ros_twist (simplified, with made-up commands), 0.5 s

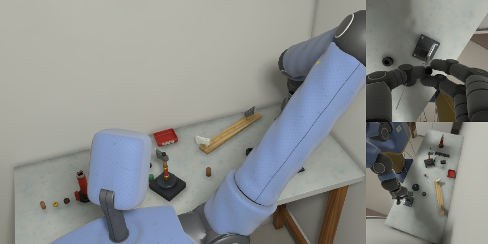R 445 -673 150, -1 -1 -100, -94 -35 1, 0, tips 0 -13 159, 15 16 162, -15 -2 156. Base. Camera -548 7 1211, 74 -21 -64, -32 -95 -5

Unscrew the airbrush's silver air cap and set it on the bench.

twist: {linear: {x: -0.010, y: -0.008, z: -0.001}, angular: {x: 0.01, y: 0.00, z: 1.74}}
gripper: {position: 0.000}
thumb: {thumb_x: 0.000, thumb_y: -0.018, thumb_z: 0.016}
index: {index_x: 0.000, index_y: 0.025, index_z: 0.018}
middle: {middle_x: 0.000, middle_y: 0.007, middle_z: 0.007}
cmd_vel: {linear: {x: 0.000, y: 0.000}, angular: {z: 0.000}}
